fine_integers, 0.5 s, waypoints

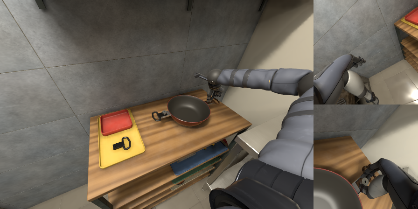R 497 -613 95, -1 0 -100, 33 -94 0, 16, tips 16 31 124, 23 60 125, 6 63 125, -10 42 56, -22 42 51. L 351 448 256, 0 0 -100, -100 0 0, 96, tips 15 12 123, 21 -106 124, 4 -106 125, -13 -107 122, -28 -104 102. Base. Head -27 39. Camera 127 -38 528, 69 -35 -63, -45 -89 0
49722,-61314,9479,-30952,-5313,80,1555,1605,3074,12385,2336,5998,12477,570,6260,12475,-1031,4172,5640,-2180,4165,5134,35116,44751,25641,22186,-22208,13,9600,1504,1198,12309,2111,-10566,12424,400,-10620,12530,-1256,-10690,12154,-2817,-10437,10222,0,0,0,-4703,6808

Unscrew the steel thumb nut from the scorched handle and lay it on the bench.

49736,-61341,9405,-25598,-18101,-10,30,1509,4602,11876,2272,5431,12306,571,5682,12294,-1013,4355,5559,-2137,4155,5152,35116,44698,25664,22198,-22216,9,9600,1504,1198,12309,2111,-10566,12424,400,-10620,12530,-1256,-10691,12154,-2817,-10437,10222,6,0,4,-4699,6808
